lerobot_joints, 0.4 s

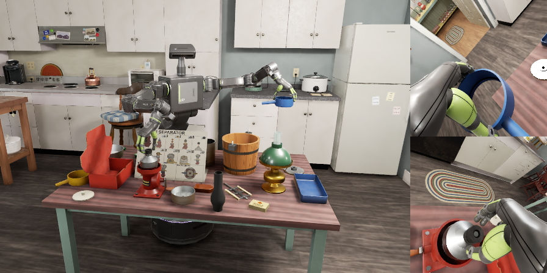R joints 75 59 -70 73 43 -97 90, 536 -545 239, 0 -1 -100, 13 -99 1, 48, tips 15 15 124, 24 78 126, 6 78 125, -10 42 63, -21 39 58. L joints 97 51 -72 73 60 -87 43, 611 407 399, 0 0 -100, -89 -45 0, 96, tips 16 19 120, 21 -110 122, 4 -109 125, -12 -105 123, -28 -103 103. Torso joints 430. Base. Camera 1826 -1192 748, -75 59 -30, 61 79 1
{"right_j1.pos": 75.5, "right_j2.pos": 59.1, "right_j3.pos": -69.6, "right_j4.pos": 72.8, "right_j5.pos": 42.9, "right_j6.pos": -96.9, "right_j7.pos": 90.4, "right_grip.pos": 50, "right_thumb_x.pos": 14.8, "right_thumb_y.pos": 15.0, "right_thumb_z.pos": 124.4, "right_index_x.pos": 23.6, "right_index_y.pos": 78.0, "right_index_z.pos": 125.5, "right_middle_x.pos": 6.5, "right_middle_y.pos": 78.4, "right_middle_z.pos": 125.5, "right_ring_x.pos": -9.9, "right_ring_y.pos": 41.7, "right_ring_z.pos": 63.2, "right_little_x.pos": -21.1, "right_little_y.pos": 38.9, "right_little_z.pos": 58.0, "left_j1.pos": 96.6, "left_j2.pos": 51.2, "left_j3.pos": -71.9, "left_j4.pos": 72.7, "left_j5.pos": 60.4, "left_j6.pos": -87.2, "left_j7.pos": 43.2, "left_grip.pos": 100, "left_thumb_x.pos": 16.0, "left_thumb_y.pos": 18.8, "left_thumb_z.pos": 119.9, "left_index_x.pos": 21.4, "left_index_y.pos": -110.0, "left_index_z.pos": 121.5, "left_middle_x.pos": 4.3, "left_middle_y.pos": -108.8, "left_middle_z.pos": 125.0, "left_ring_x.pos": -11.8, "left_ring_y.pos": -105.4, "left_ring_z.pos": 122.5, "left_little_x.pos": -28.4, "left_little_y.pos": -102.8, "left_little_z.pos": 103.2, "t1.pos": 430.2, "forward.pos": 0.0, "left.pos": 0.0, "turn_left.pos": 0.0}

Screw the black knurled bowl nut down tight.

{"right_j1.pos": 75.2, "right_j2.pos": 59.9, "right_j3.pos": -69.2, "right_j4.pos": 72.2, "right_j5.pos": 43.4, "right_j6.pos": -94.3, "right_j7.pos": 87.6, "right_grip.pos": 50, "right_thumb_x.pos": 14.9, "right_thumb_y.pos": 15.1, "right_thumb_z.pos": 124.4, "right_index_x.pos": 23.5, "right_index_y.pos": 78.2, "right_index_z.pos": 125.5, "right_middle_x.pos": 6.6, "right_middle_y.pos": 78.5, "right_middle_z.pos": 125.6, "right_ring_x.pos": -9.8, "right_ring_y.pos": 40.4, "right_ring_z.pos": 65.3, "right_little_x.pos": -20.8, "right_little_y.pos": 38.6, "right_little_z.pos": 59.6, "left_j1.pos": 96.6, "left_j2.pos": 51.2, "left_j3.pos": -71.9, "left_j4.pos": 72.8, "left_j5.pos": 60.4, "left_j6.pos": -87.3, "left_j7.pos": 43.2, "left_grip.pos": 100, "left_thumb_x.pos": 12.7, "left_thumb_y.pos": 4.9, "left_thumb_z.pos": 122.9, "left_index_x.pos": 20.3, "left_index_y.pos": -92.0, "left_index_z.pos": 126.4, "left_middle_x.pos": 4.7, "left_middle_y.pos": -95.8, "left_middle_z.pos": 126.8, "left_ring_x.pos": -10.9, "left_ring_y.pos": -99.1, "left_ring_z.pos": 124.1, "left_little_x.pos": -28.4, "left_little_y.pos": -102.5, "left_little_z.pos": 103.5, "t1.pos": 430.2, "forward.pos": 0.0, "left.pos": 0.1, "turn_left.pos": 0.0}
